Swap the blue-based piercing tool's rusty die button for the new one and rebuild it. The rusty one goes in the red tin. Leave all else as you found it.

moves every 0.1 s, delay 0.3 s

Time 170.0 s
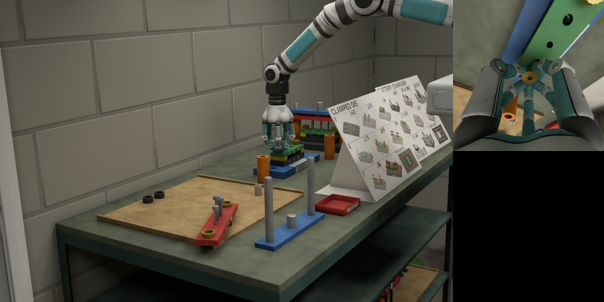C514 R535616725499600500553500416021t500479645i523492647m505518644r491513644l485502643e600496670

R501499500500547500500m500500499r500500499
R502499500500550500500i501500500l500499499
R502499500500551500500r500499500
R502499500500551500500i500500501l501499499
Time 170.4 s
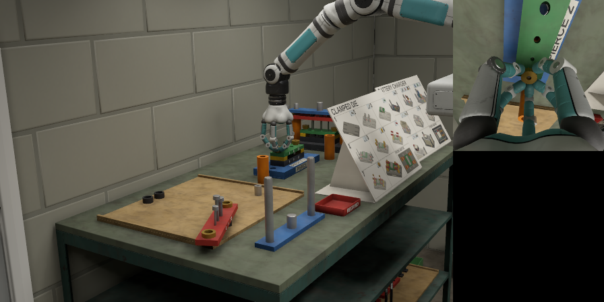C514 R535616725500600501515501401025t500476645i524492646m506519643r491515643l483502642e600496670

R501499499500551500500
R502499499500551500500t500501500i499500500l502499500
R502499500500551501500l503498500
R502499500500550501500t500502500
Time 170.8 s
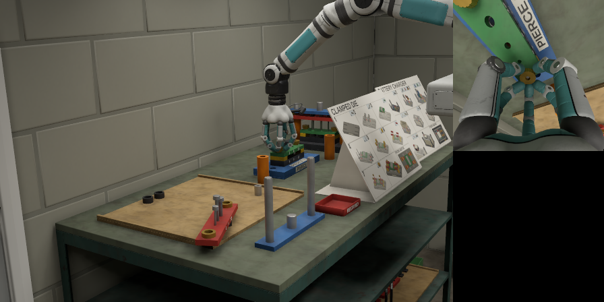C514 R535616725500600501442501419025t500476645i524492646m506518643r491515643l482502642e600496670

R503500499499551500500l505497499
R503500499499552500500l505496499
R503500499499553500500r500498499l506496498
R503500498500553500500l507495498
